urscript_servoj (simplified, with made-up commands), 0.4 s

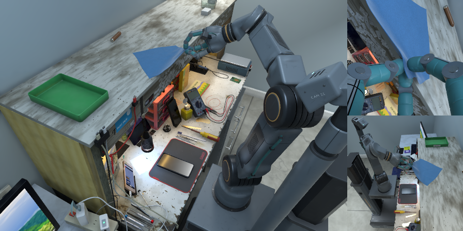R joints 59 -18 101 26 86 -34, 383 -171 1281, 83 7 -55, 35 -84 42, 0, tips 0 -6 143, 10 6 143, -3 3 142. Torso joints 396. Camera 93 568 1689, 30 -67 -68, -89 -45 4
servoj([1.0236, -0.3091, 1.7575, 0.4617, 1.5031, -0.5954])
rq_move(255)
set_thumb([0.000, -0.006, 0.143])
set_index([0.010, 0.006, 0.143])
set_middle([-0.003, 0.003, 0.142])
set_torso([0.396])

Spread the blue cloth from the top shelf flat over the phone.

servoj([1.1225, -0.2474, 1.3479, 0.0967, 1.9702, -0.5617])
rq_move(199)
set_thumb([0.000, 0.018, 0.124])
set_index([-0.020, -0.012, 0.116])
set_middle([0.026, -0.014, 0.114])
